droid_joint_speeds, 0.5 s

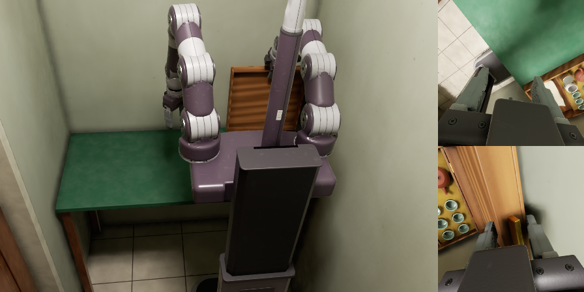R joints 0 42 21 69 1 18 -91, 665 -190 402, 51 0 -86, 86 0 51, 49. L joints 11 20 24 115 0 20 35, 378 248 364, 1 0 -100, 71 -70 0, 70. Torso joints 937. Base. Camera -895 297 1350, 74 -13 -66, -12 -99 6

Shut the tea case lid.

[0.00, -0.06, 0.03, 0.07, 0.00, -0.05, 0.00, 0.51, 0.00, 0.00, 0.00, 0.00, 0.00, 0.00, 0.00, 0.26, 0.000, 0.000, 0.000, 0.000]
